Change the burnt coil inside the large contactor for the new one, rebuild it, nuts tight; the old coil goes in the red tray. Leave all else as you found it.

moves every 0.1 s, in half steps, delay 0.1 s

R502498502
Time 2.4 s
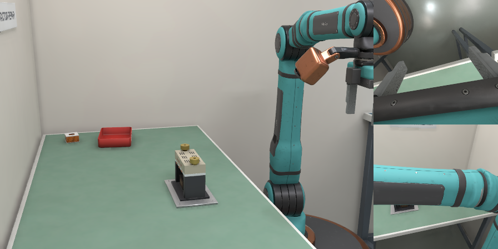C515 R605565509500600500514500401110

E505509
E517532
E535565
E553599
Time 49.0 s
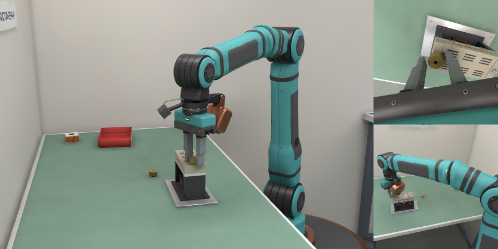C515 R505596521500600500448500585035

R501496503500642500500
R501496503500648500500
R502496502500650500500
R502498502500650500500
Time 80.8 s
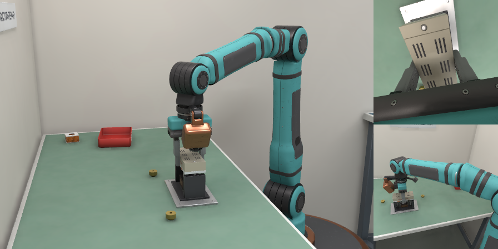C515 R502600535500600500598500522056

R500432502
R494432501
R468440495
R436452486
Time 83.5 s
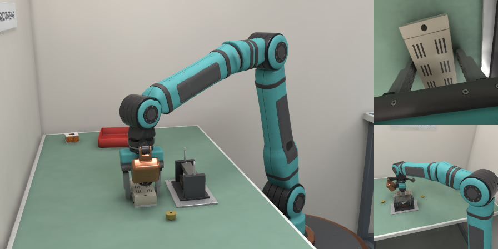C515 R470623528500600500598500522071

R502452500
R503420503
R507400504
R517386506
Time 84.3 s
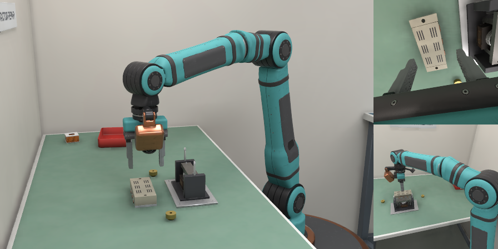C515 R475598529500600500598500521069

R617466528
R623494529
R617514528
R586532521
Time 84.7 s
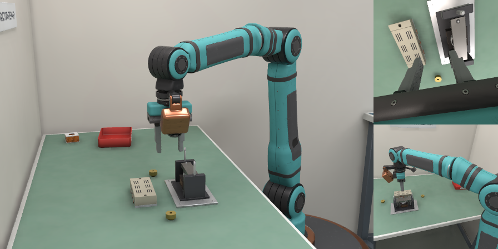C515 R493592533500600500598500522048

R550542513
R521536507
hold
hold
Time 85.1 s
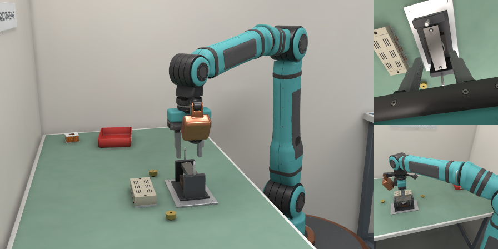C515 R502599535500600500598500522048

hold
hold
R502516502
R502534502
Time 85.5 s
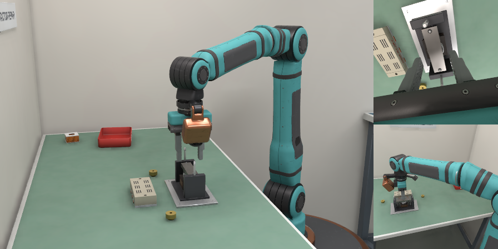C515 R502600535500600500598500522048

R502546502
R502542502
R502528502
hold
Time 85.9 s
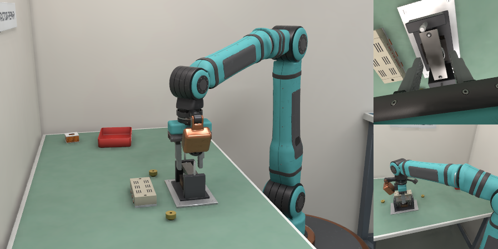C515 R502606535500600500598500522048

hold
hold
R502498502500500502460
R502498502500500502460
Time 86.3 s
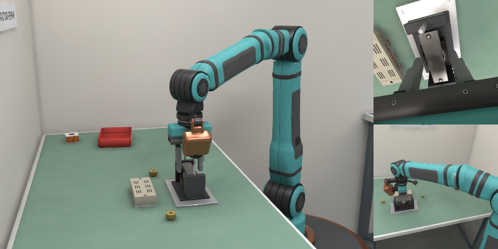C515 R502607535500600500598500522047

R502498502500500500460
R502498502500500500473
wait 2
R502478502
R502460502
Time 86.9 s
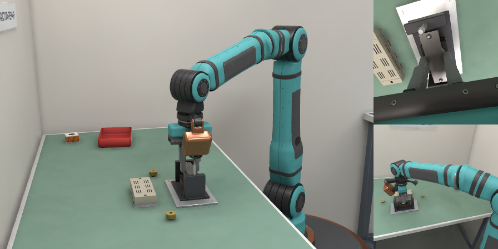C515 R502607535500600500598500522028

R502442502
R502432502
R502430502
R506428501
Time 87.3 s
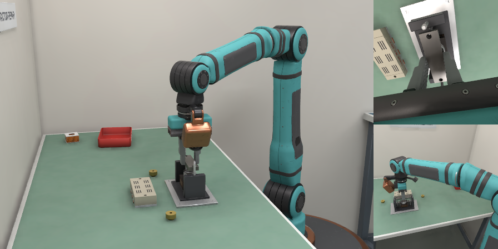C515 R502599535500600500598500522028

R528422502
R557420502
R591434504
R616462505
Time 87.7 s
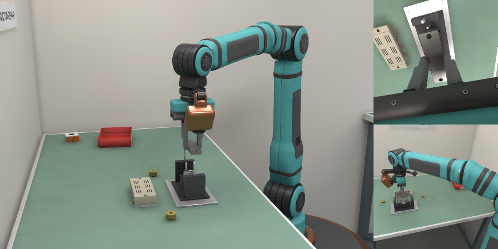C515 R506588535500600500598500521028

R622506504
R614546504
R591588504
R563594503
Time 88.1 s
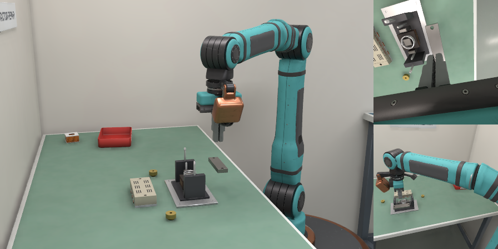C515 R525589535499600500598501522000

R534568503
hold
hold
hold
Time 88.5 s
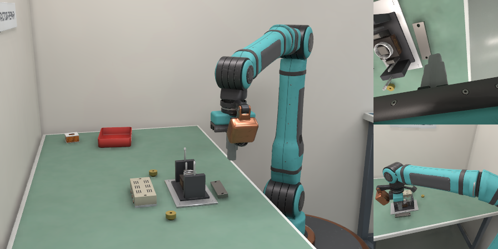C515 R530600536500600500598500522000

hold
R483482502500500500540
R459470501500500500540
R422466501500500500540
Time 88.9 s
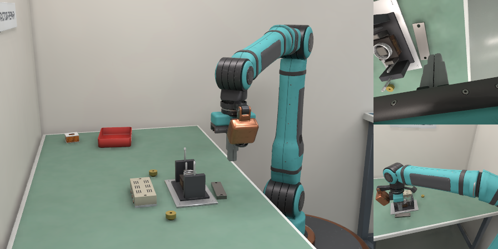C515 R529599536500600500598500522021

R391476501500500500523
R371494500
R369510500
R400530501
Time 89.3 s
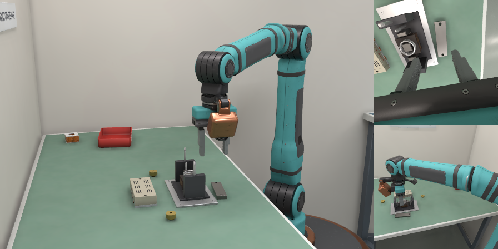C515 R512596535500600500598500522055

R438544501
R473538502
hold
hold
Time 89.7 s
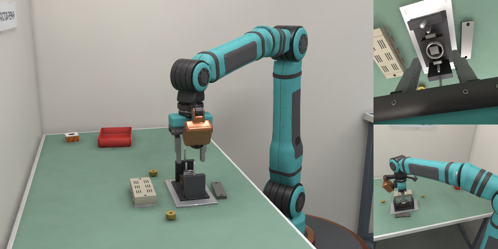C515 R502602535500600500598500522055

hold
hold
hold
R502518500
R504536501
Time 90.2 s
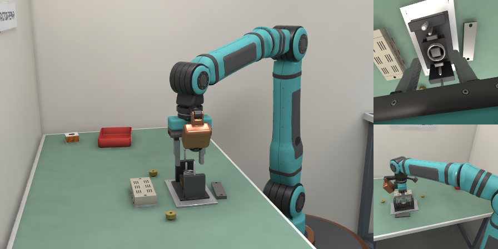C515 R502603535500600500598500522055

R504546501
R502542502
R502528502
hold
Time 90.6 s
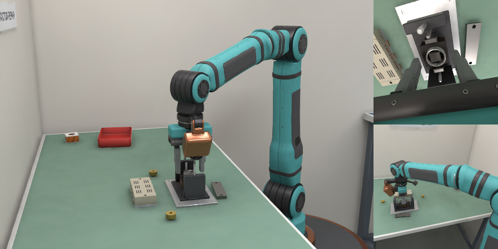C515 R502610535500600500598500522055

hold
hold
R502498502498500500474
hold
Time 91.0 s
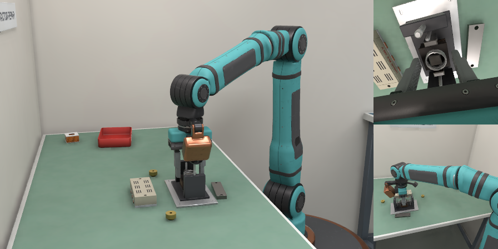C515 R502611535500600500598500522055

hold
hold
hold
R502498502500500500493
R502498502500500500504
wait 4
R502478502
R505460503
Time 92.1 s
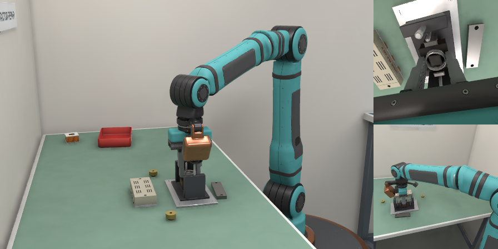C515 R502611535500600500598500522035

R515444514
R532442530
R559454556
R583470578
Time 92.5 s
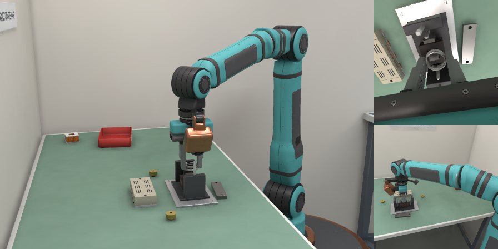C515 R504603537500600500598500522035

R598492593
R602514596
R592550586
R575580570
